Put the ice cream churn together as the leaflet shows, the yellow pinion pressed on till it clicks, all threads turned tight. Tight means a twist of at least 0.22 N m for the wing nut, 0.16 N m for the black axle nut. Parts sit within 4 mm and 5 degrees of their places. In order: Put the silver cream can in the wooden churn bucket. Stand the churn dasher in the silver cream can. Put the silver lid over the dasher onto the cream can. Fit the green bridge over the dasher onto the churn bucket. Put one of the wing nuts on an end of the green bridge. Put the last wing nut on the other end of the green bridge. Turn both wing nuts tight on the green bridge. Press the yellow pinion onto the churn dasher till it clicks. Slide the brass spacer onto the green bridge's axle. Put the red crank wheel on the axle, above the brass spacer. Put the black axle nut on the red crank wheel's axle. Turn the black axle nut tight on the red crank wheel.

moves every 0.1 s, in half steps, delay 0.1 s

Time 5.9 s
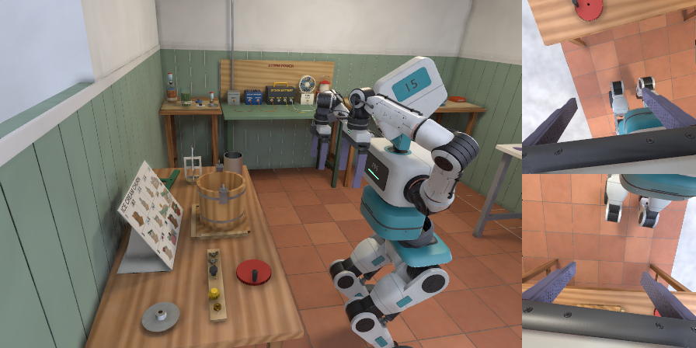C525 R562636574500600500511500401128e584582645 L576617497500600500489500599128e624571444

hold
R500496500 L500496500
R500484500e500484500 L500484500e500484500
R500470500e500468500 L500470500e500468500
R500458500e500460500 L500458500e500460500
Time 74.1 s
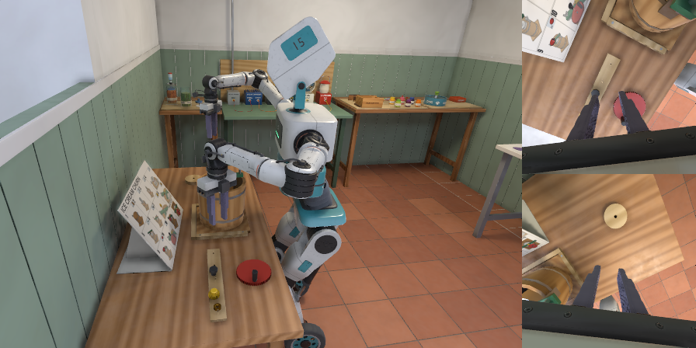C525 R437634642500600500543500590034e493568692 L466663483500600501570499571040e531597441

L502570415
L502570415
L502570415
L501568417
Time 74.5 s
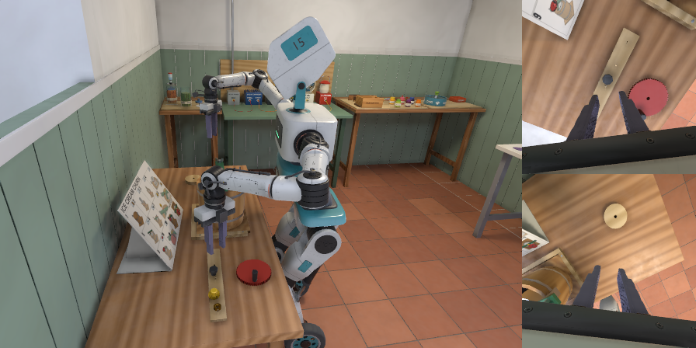C525 R437634642500600500543500590034e493568692 L467679464500600501570499571040e538601440

L501564419
L503552432
L501534450
L500516472497500500500
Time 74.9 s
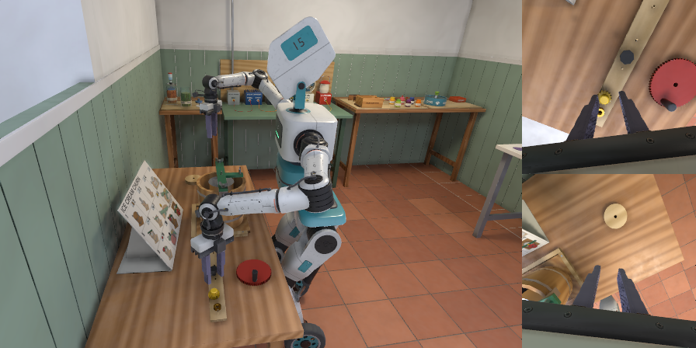C525 R437634642500600500543500590034e493568692 L467691449500600501570499571040e539603440

L499506490
L499500499
hold
hold
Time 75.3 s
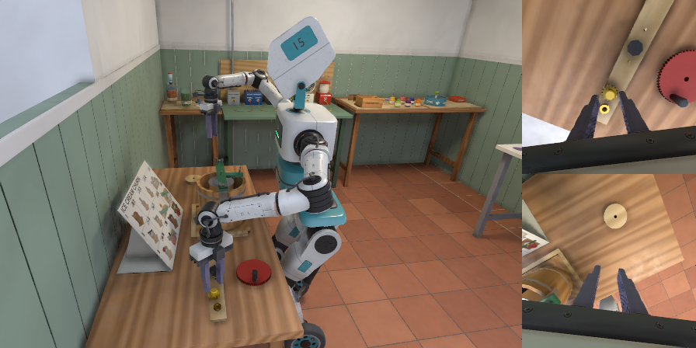C525 R437634642500600500543500590034e493568692 L467693445500600500570500571040e538603440

hold
L500514503
L501528504e494498500
L501534501e492498500
L500530500e490500501
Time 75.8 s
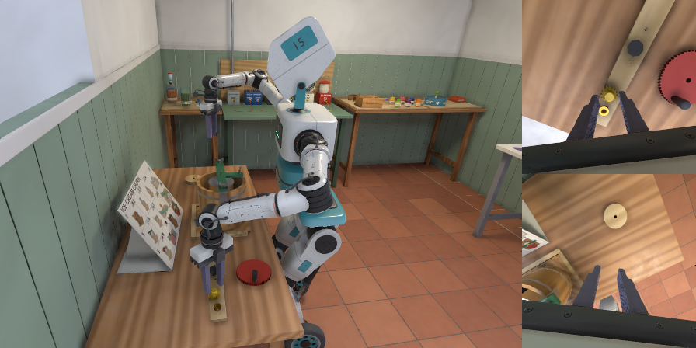C525 R437634642500600500543500590034e493568692 L467697446500600500570500571040e537603440

L499518501
hold
hold
hold
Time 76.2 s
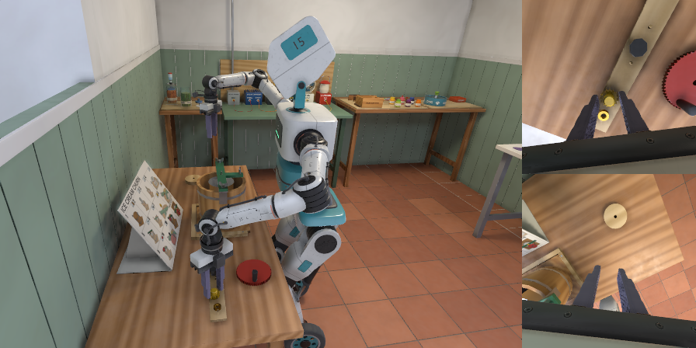C525 R437634642500600500543500590034e493568692 L467700446500600500570500571040e536603440

L501500499501500501460
hold
hold
hold
hold
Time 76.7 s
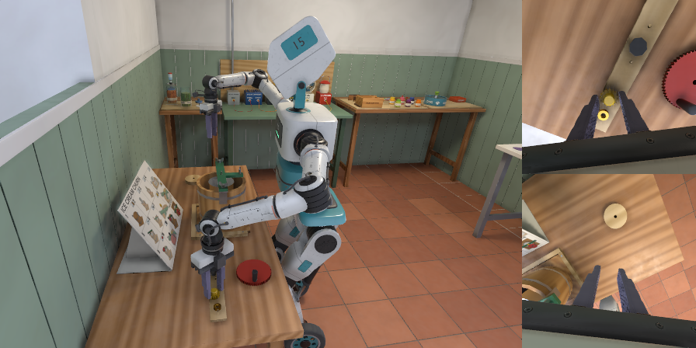C525 R437634642500600500543500590034e493568692 L467700446500600501570500571036e536603440

hold
L500492500
L500478500
L499452504
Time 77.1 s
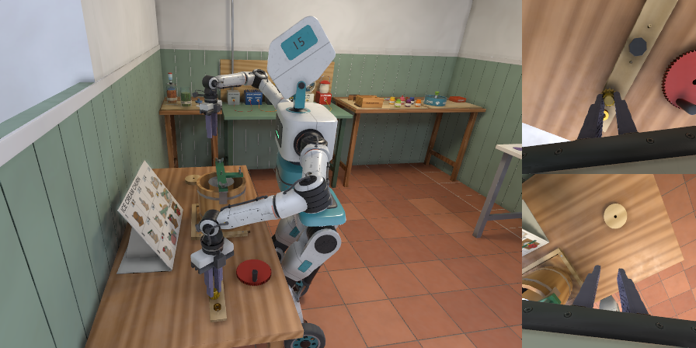C525 R437634642500600500543500590034e493568692 L467699446500600501570500571020e537603440

L499424513
L500406523
L497402537
L497406551
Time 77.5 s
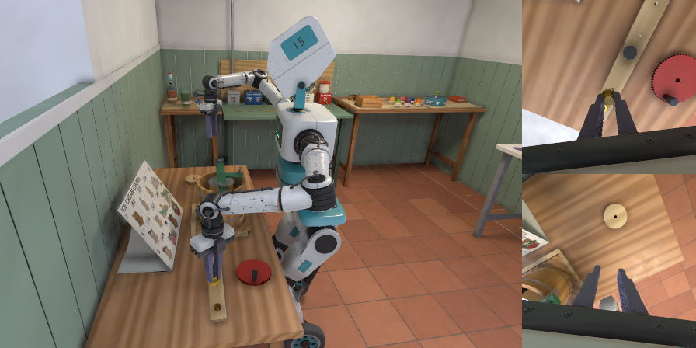C525 R437634642500600500543500590034e493568692 L467682449499600500570500571019e541601440

L496414564
L495420574
L493426581
L493434586e460470509
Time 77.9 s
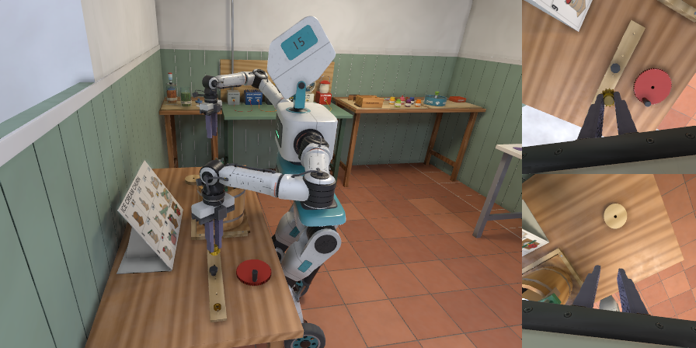C525 R437634642500600500543500590034e493568692 L466663464499600500570500571019e537599440

L493440589e453470510
L493442592e446472514
L493450595501502499500e442468519
L492452596
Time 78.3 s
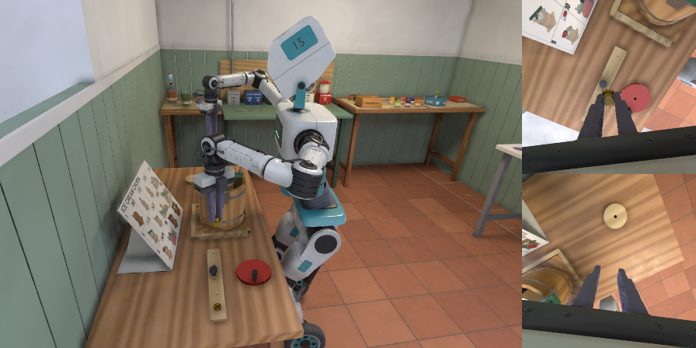C525 R437634642500600500543500590034e493568692 L465649484500600500570500571019e525591443

L492456599
L492460602
L492462605e431460544
L492466605e434454553
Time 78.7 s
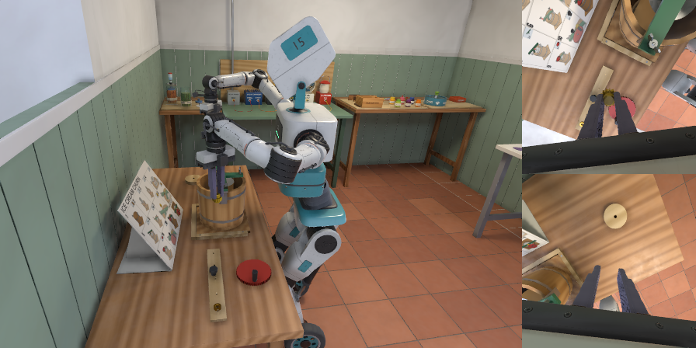C525 R437634642500600500543500590034e493568692 L463641503500600500571500571020e514585449

L492470605
L492474605
L492476605
L492482608
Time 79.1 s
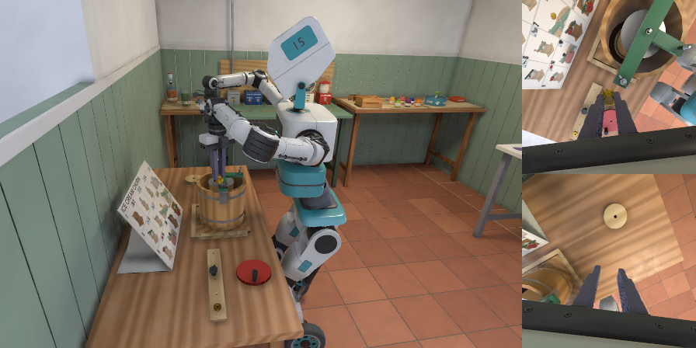C525 R437634642500600500543500590034e493568692 L461633529500600500571500571020e495575466

L491486609501502501500e447470582
L491494606e452474588
L492504602e459484584
L495516579e469496565
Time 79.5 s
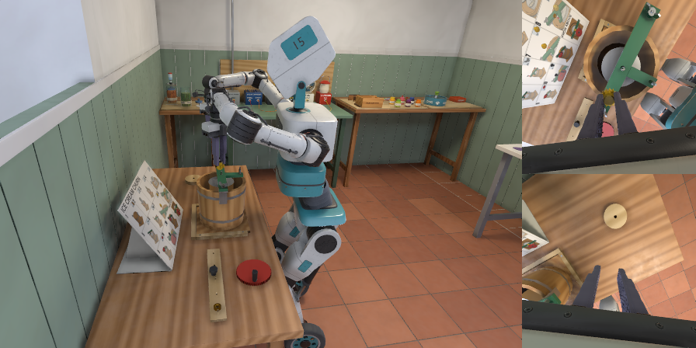C525 R437634642500600500543500590034e493568692 L459631550500600499571500570020e486570481

L496522547
L497520520
hold
L500502500
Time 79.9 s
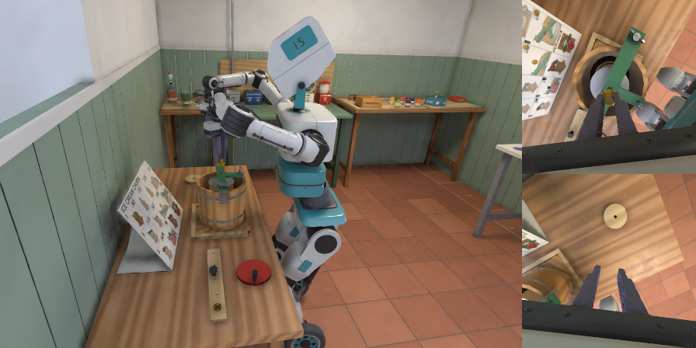C525 R437634642500600500543500590034e493568692 L459635562500600500571500570020e481570491

hold
hold
L503510500
L504522501
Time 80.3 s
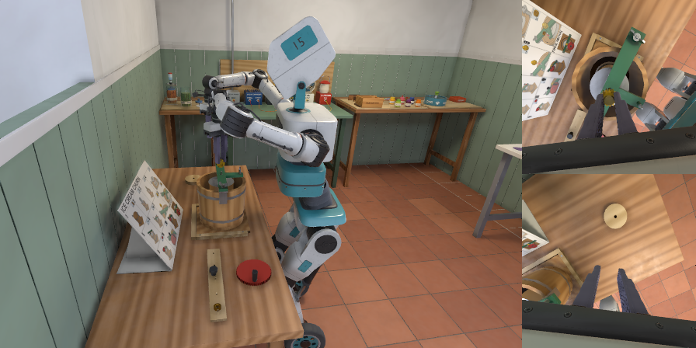C525 R437634642500600500543500590034e493568692 L459635563499600500571500570020e481570491

L504530501
L503532500
L500528500501500499500
L500522500
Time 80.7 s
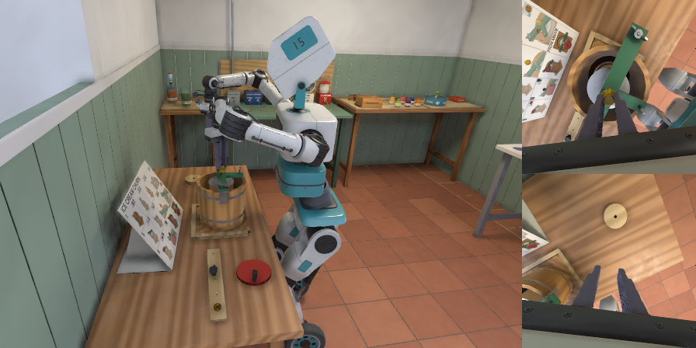C525 R437634642500600500543500590034e493568692 L459643563500600501572500570020e480574490

hold
L500504500
hold
hold
L500512500
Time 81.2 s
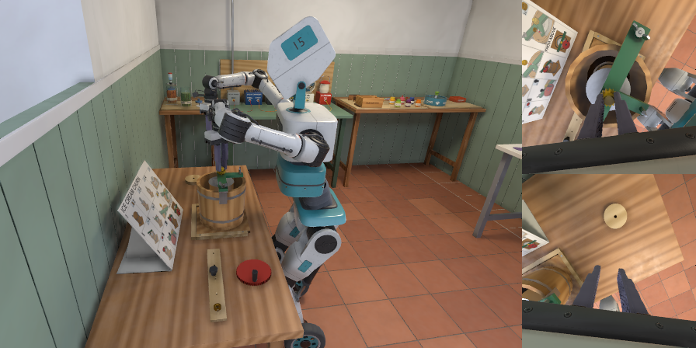C525 R437634642500600500543500590034e493568692 L459644563500600501571499570019e480575490

L500520500
R500500500 L501528499
L501532499
L500534497
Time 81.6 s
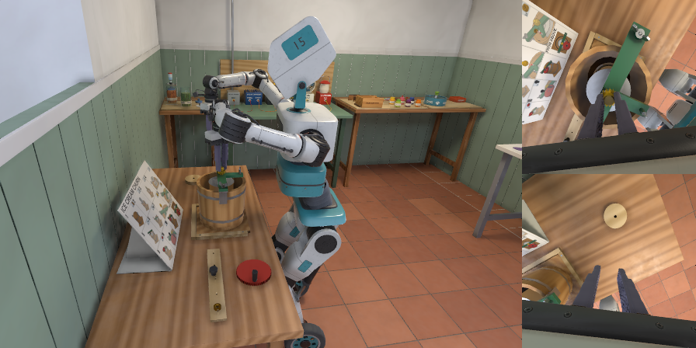C525 R438634642500600500543500590034e493568692 L459644563499600502571500570019e479575490

L501536496
hold
L501532496
L501522496
L501510496e501496501
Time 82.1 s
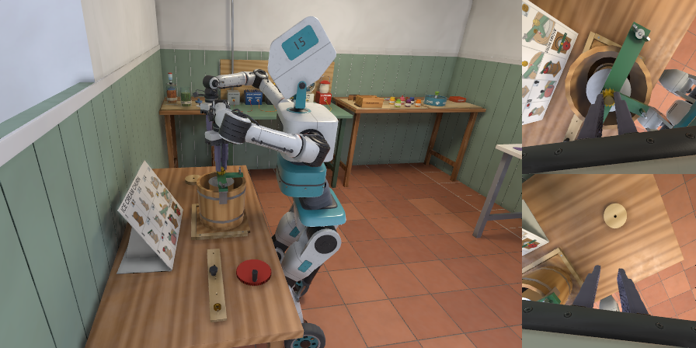C525 R438634642500600500543500590034e493568692 L459644563499600501571500570020e479575490

L501498499
L500486500
L500478500
L500480500
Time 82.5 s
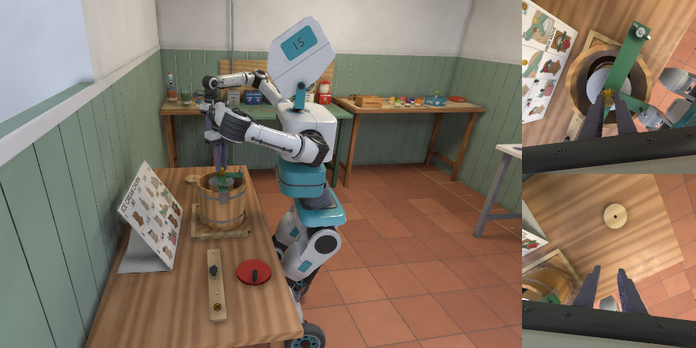C525 R437634642500600500543500590034e493568692 L459643563500600501572499570019e480573490

L500490500
L500494500
hold
hold
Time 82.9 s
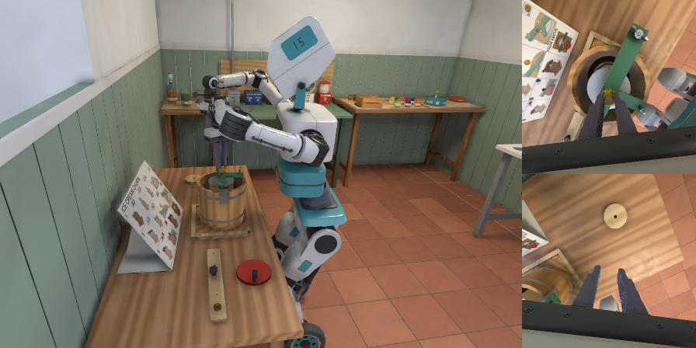C525 R437634642500600500543500590034e493568692 L459641563500600501571499570019e480573490

L500506500
L500514500
L501516499
L500512500
L500508500
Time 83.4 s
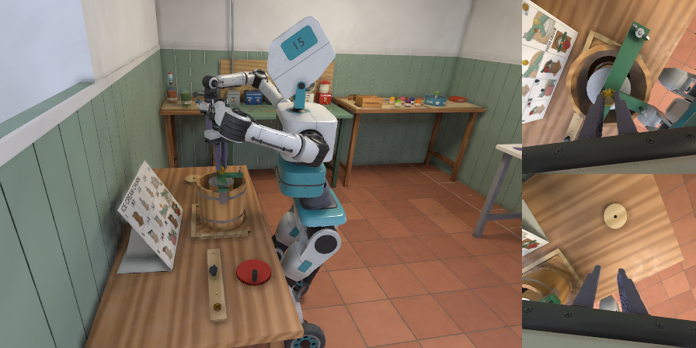C525 R437634642500600500543500590034e493568692 L459644563500600501572499570019e480574490

hold
hold
L500500500500500500520
hold
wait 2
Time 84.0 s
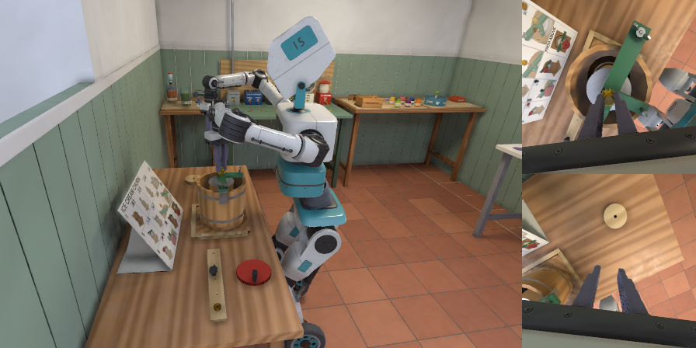C525 R437634642500600500543500590034e493568692 L459644563500600501572500570019e480575490

hold
hold
L500492500
L500478500
L501462490500502500500
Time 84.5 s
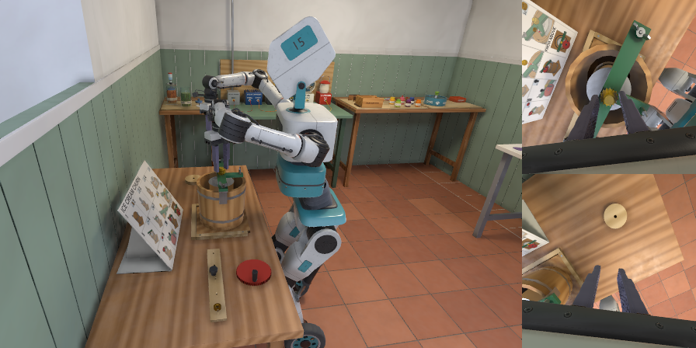C525 R437634642500600500543500590034e493568692 L459644563500600501572499570039e480574490

L503446475
L504448450500502500500e528478460
L508466421500504500500
L509488402499504499500
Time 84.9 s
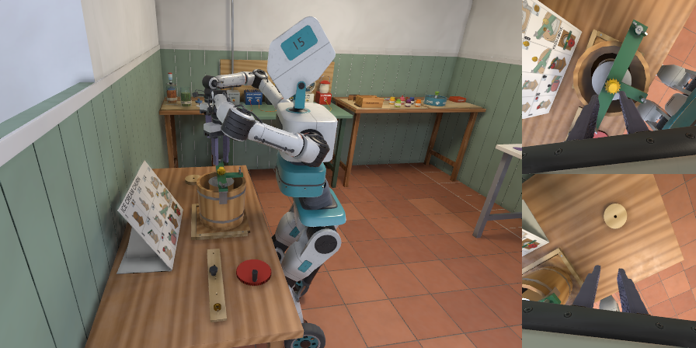C525 R437634642500600500543500590034e493568692 L460633555500600501573500569039e486570481

L509508397499504499500
L509520397499504499500
L511528398499504499500e558530425
L509532400497504500500e562528432
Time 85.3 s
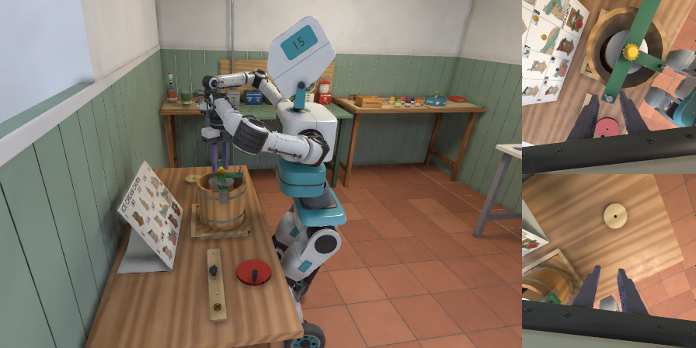C525 R437634642500600500543500590034e493568692 L462634535500600501575499567039e494576467

L508534401499504501500
L509538402499504499500
L511542404499504499500
L509544405499506499500
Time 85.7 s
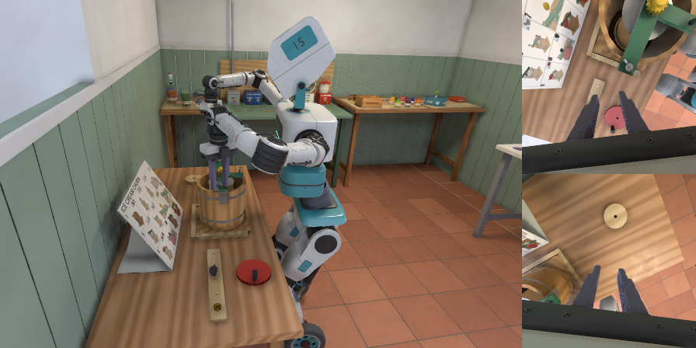C525 R437634642500600500543500590034e494568692 L464643510500600501577499564039e512586450

L509546405
L508546407499504501500
L508548407499504501500
L509550408497504500500
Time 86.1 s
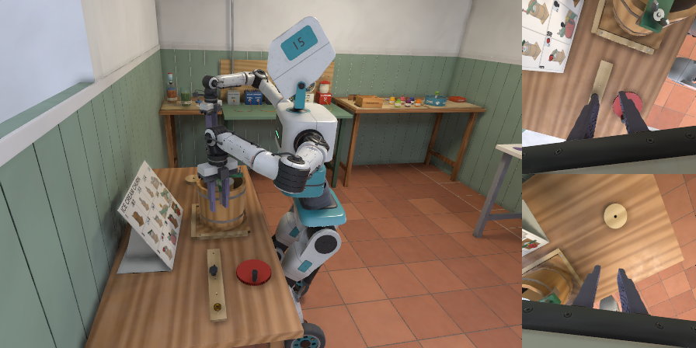C525 R437634642500600500543500590034e493568692 L466653489500600501579499561039e527595442

L508552409497504500500
L508554409500504500500
L508554409500504500500
L508556412499504501500
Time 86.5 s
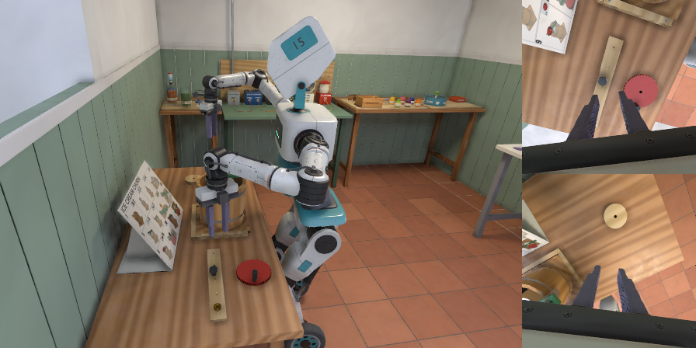C525 R437634642500600500543500590034e493568692 L468665469501600501581499558039e539600440

L508558412497504500500
L509560414497504500500
L508562418499504501500
L507564422499504501500
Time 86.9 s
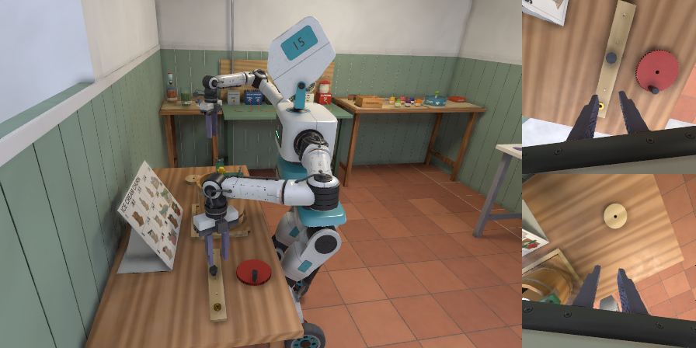C525 R437634642500600500543500590034e493568692 L470676452501600500583499556039e543602440

L505566429499504501500
L505558446499504501500
L503542469
L500524486
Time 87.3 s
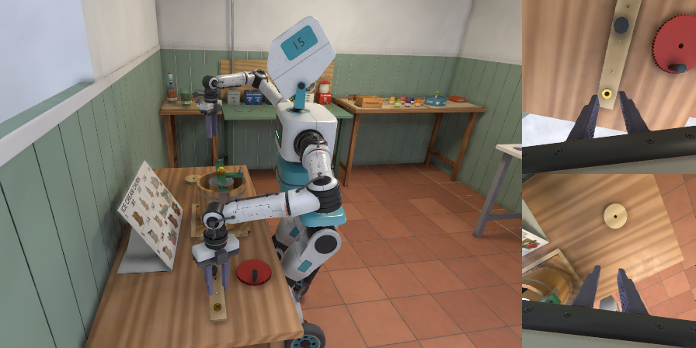C525 R437634642500600500543500590034e493568692 L472691437501600500585499553039e544603440

L499510496
hold
hold
hold
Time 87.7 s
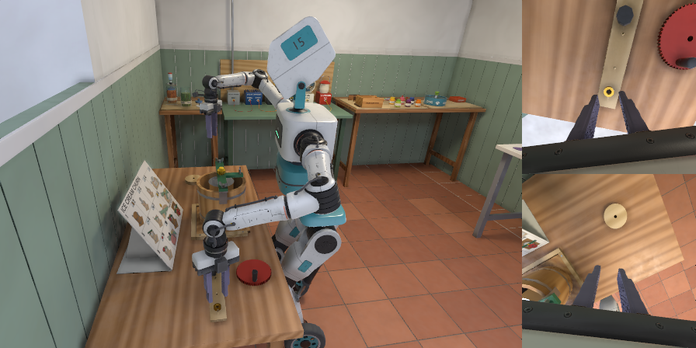C525 R437634642500600500543500590034e493568692 L472694435500600500585500553039e543604440

hold
L500520500
L499542501
L500552503501500499500
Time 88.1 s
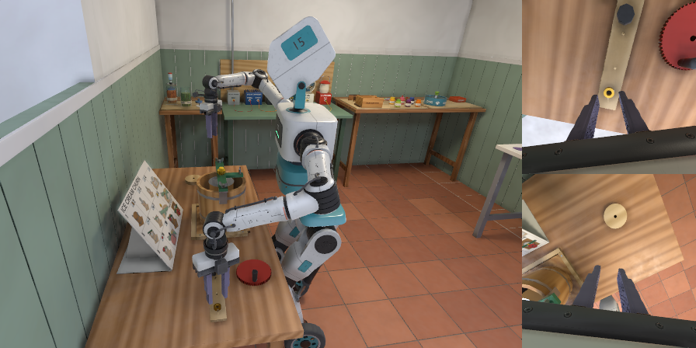C525 R437634642500600500543500590034e493568692 L471698435500600500585500553039e542604440

L500546500
L501528499
hold
hold
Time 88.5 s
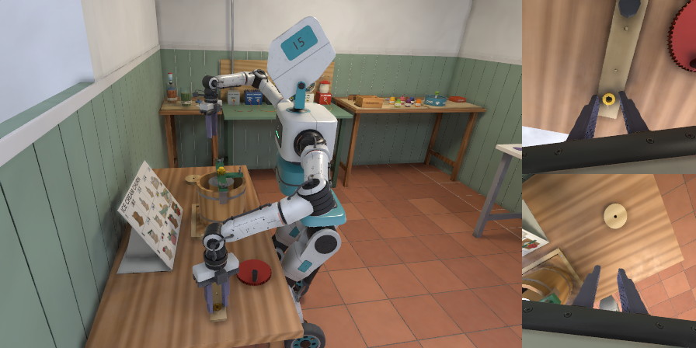C525 R437634642500600500543500590034e493568692 L472705435501600500585499553039e539605440

hold
L499500501
L499500501500500500460
hold
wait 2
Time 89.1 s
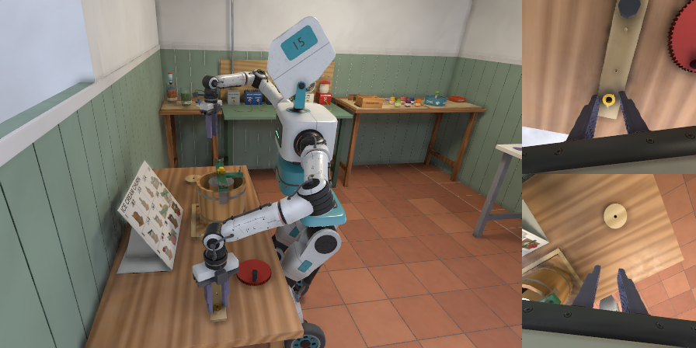C525 R437634642500600500543500590034e493568692 L471705435501600500585499553039e539605440

hold
hold
L500498500
L500484500
L501466501
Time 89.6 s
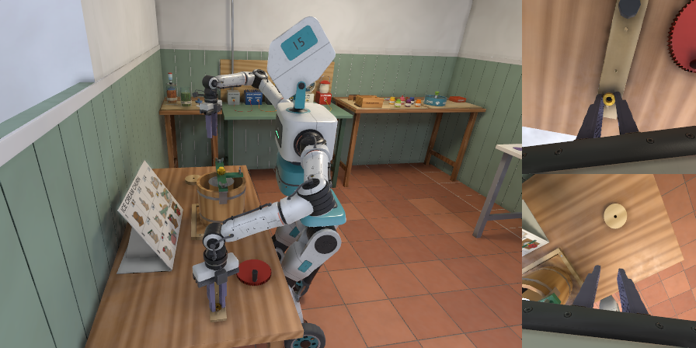C525 R437634642500600500543500590034e493568692 L472704435501600500585499553022e540605440

L501440513
L503420525
L502412544
L505416561
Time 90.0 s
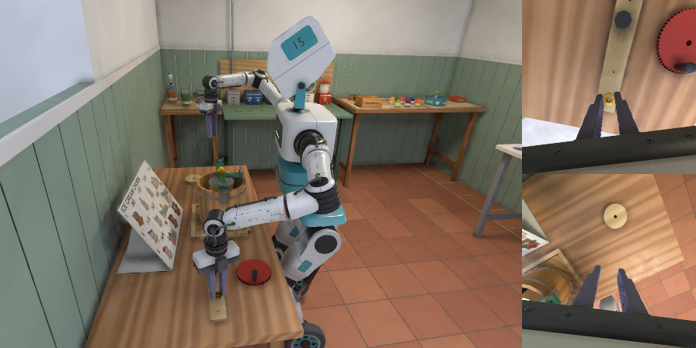C525 R437634642500600500543500590034e493568692 L472692438500600500585500553022e544604440

L505424572
L505430581
L505436586
L505440589
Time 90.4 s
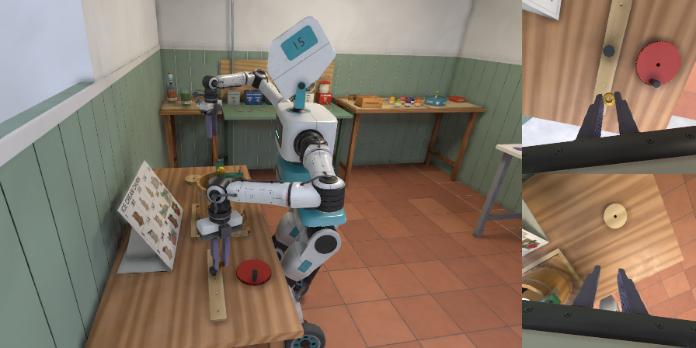C525 R437634642500600500543500590034e493568692 L473675453500600500585500553022e546602440

L505444592
L505446595
L505448595e455482506
L505452598e451476507
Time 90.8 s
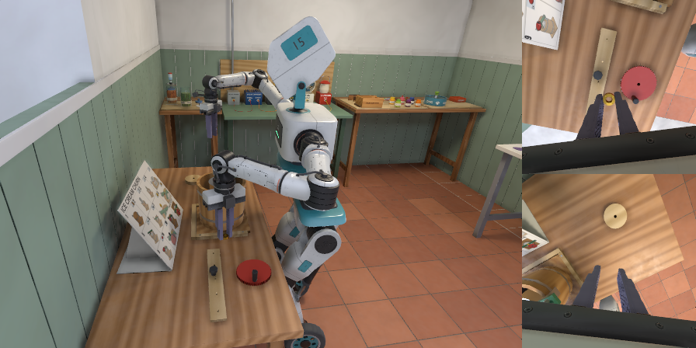C525 R437634642500600500543500590034e493567692 L474660476500600500585500553022e538599440

L506454599
L505456598
L503458599
L505460600
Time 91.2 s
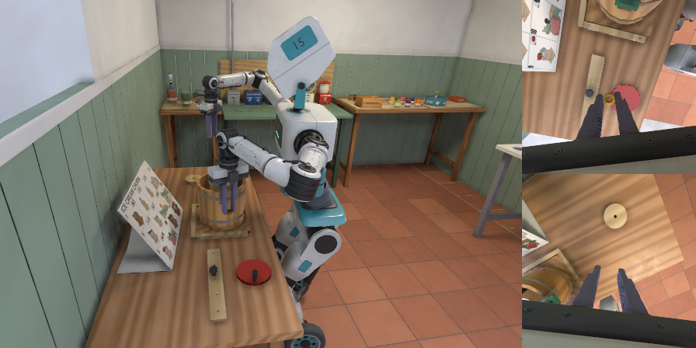C525 R437634642500600500543500590034e493568692 L475651495500600499585500553022e527595442

L506462602
L506464602e422456547
L506466602
L505468603
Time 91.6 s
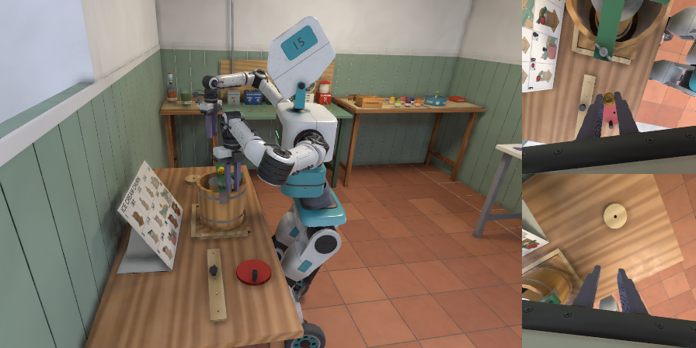C525 R437634642500600500543500590034e493568692 L476642520500600499585500553022e505585455

L505470606
L506472605
L506476605
L506480605e450462591
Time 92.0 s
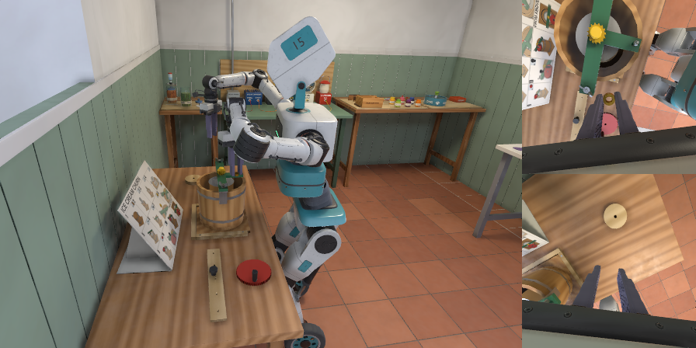C525 R437634642500600500543500590034e493568692 L477635543501600499585500553022e489576473

L506490602e458466591
L505500592
L502510564
L500518534
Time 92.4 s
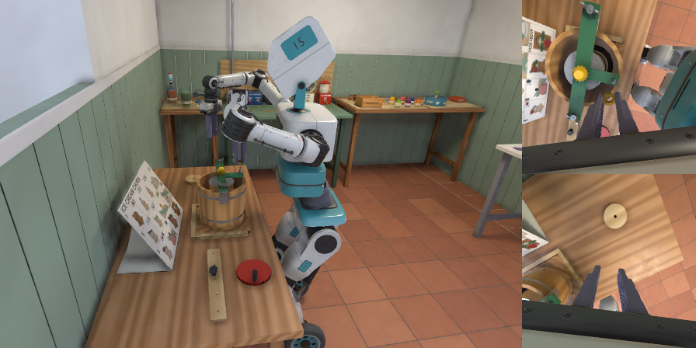C525 R437634642500600500543500590034e493568692 L479634564501600499585500553022e481571491

L500514514
hold
hold
hold
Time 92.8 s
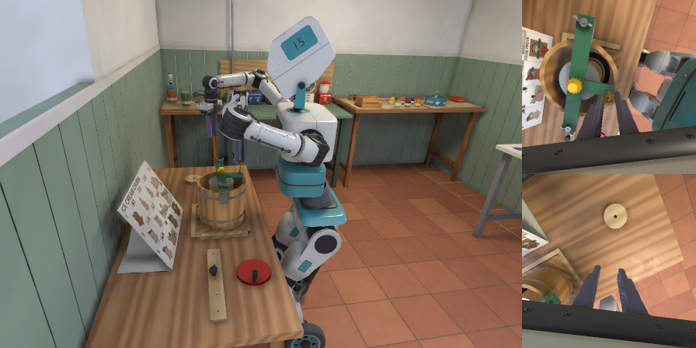C525 R437634642500600500543500590034e493568692 L479636567501600500585499553022e480572492

L500512497
L500524497
L499530499
L500532500
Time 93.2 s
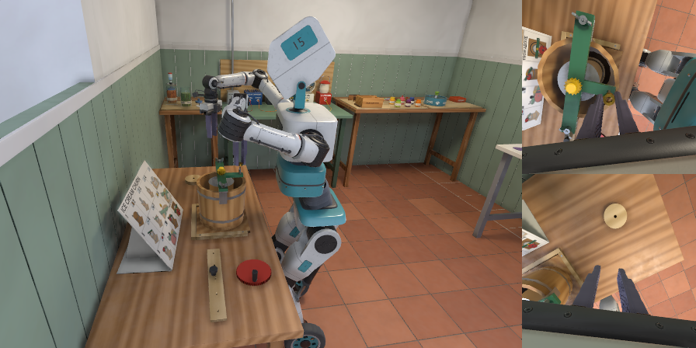C525 R437634642500600500543500590034e493568692 L479640567501600500585499553022e479574491

L500532500
L500532500
L500528500
L500522500
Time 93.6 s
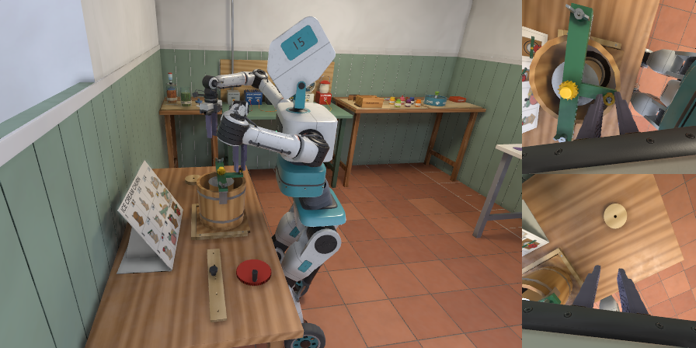C525 R437634642500600500543500590034e493568692 L479647567501600500585499553022e478577491

L500514500
hold
hold
L500502500500500500518
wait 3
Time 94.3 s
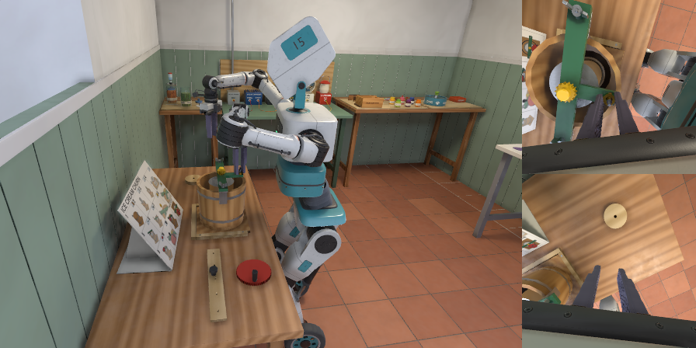C525 R437634642500600500543500590034e493568692 L479649567500600500585500553022e477579491

hold
hold
L500490500
L500476500
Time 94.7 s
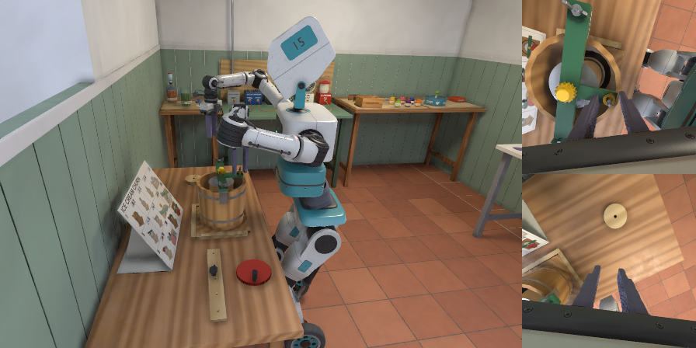C525 R437634642500600500543500590034e493568692 L479649567501600500585499553040e477579492

L496456490500494500500e513476490
L493438473499488499500e523466477
L487440448497482497500
L480458418494476497500
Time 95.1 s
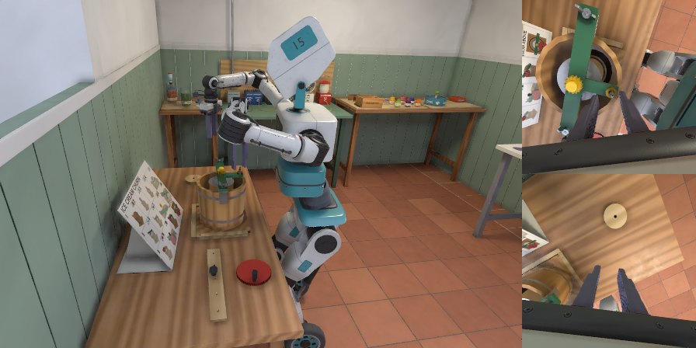C525 R437634642500600500543500590034e493568692 L477638563501600500581499558040e482573486

L478480400494474497500
L481502394496474496500
L487518394496474496500e552522419
L492528394496474496500
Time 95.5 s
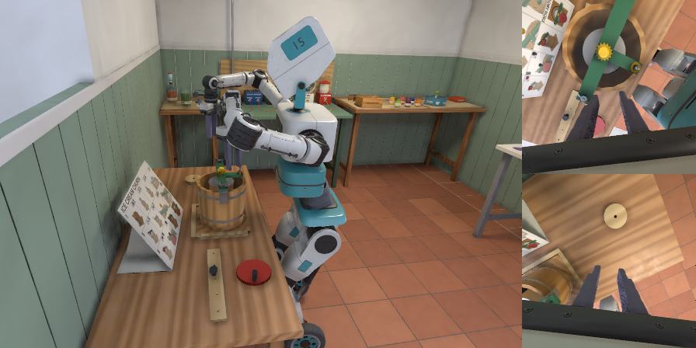C525 R437634642500600500543500590034e493568692 L474635544504600498570499572040e489575473

L499532395494474497500
L508538398496474496500
L514544401496474496500
L521548402496474496500
